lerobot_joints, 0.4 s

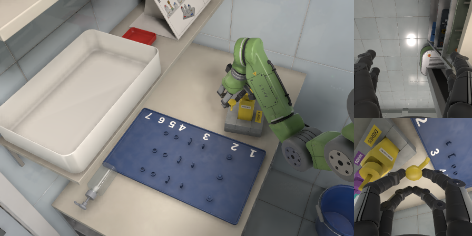R joints 29 2 27 97 124 144 30, 478 -418 1027, 23 -12 -97, 44 90 0, 25, tips 19 -19 147, 18 22 147, -18 5 146, -18 -7 146. L joints 23 -17 84 43 55 -142 123, 468 360 1043, 0 0 -100, 0 -100 0, 126, tips 18 74 147, 18 -74 147, -18 -74 147, -18 74 147. Torso joints 833. Base. Camera 189 321 1873, 37 -52 -77, -86 -51 -7
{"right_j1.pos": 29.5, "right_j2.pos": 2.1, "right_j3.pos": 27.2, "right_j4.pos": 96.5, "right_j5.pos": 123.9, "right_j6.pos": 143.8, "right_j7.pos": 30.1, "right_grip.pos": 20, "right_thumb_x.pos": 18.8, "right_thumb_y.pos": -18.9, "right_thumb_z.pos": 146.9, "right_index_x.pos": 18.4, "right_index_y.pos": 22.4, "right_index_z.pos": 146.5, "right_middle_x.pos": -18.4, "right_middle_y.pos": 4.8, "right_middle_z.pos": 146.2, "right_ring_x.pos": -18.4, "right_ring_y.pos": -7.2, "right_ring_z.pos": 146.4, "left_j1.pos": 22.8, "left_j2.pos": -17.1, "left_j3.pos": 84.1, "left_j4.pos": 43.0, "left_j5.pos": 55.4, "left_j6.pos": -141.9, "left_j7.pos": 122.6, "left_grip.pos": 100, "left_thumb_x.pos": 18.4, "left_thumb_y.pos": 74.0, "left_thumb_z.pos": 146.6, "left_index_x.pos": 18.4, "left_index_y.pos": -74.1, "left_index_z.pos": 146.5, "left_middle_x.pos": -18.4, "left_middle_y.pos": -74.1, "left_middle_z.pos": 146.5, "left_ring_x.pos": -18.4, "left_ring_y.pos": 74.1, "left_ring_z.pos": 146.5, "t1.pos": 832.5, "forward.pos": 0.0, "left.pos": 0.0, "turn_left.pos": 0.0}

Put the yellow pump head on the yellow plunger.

{"right_j1.pos": 34.0, "right_j2.pos": 1.0, "right_j3.pos": 34.4, "right_j4.pos": 91.9, "right_j5.pos": 125.2, "right_j6.pos": 149.9, "right_j7.pos": 6.1, "right_grip.pos": 9, "right_thumb_x.pos": 18.8, "right_thumb_y.pos": -13.1, "right_thumb_z.pos": 145.1, "right_index_x.pos": 18.4, "right_index_y.pos": 14.6, "right_index_z.pos": 144.2, "right_middle_x.pos": -18.4, "right_middle_y.pos": -2.3, "right_middle_z.pos": 143.2, "right_ring_x.pos": -18.4, "right_ring_y.pos": -1.1, "right_ring_z.pos": 143.4, "left_j1.pos": 22.8, "left_j2.pos": -17.1, "left_j3.pos": 84.1, "left_j4.pos": 43.0, "left_j5.pos": 55.4, "left_j6.pos": -141.9, "left_j7.pos": 122.6, "left_grip.pos": 100, "left_thumb_x.pos": 18.4, "left_thumb_y.pos": 74.0, "left_thumb_z.pos": 146.6, "left_index_x.pos": 18.4, "left_index_y.pos": -74.1, "left_index_z.pos": 146.5, "left_middle_x.pos": -18.4, "left_middle_y.pos": -74.1, "left_middle_z.pos": 146.5, "left_ring_x.pos": -18.4, "left_ring_y.pos": 74.1, "left_ring_z.pos": 146.5, "t1.pos": 832.5, "forward.pos": 0.0, "left.pos": 0.1, "turn_left.pos": 0.0}
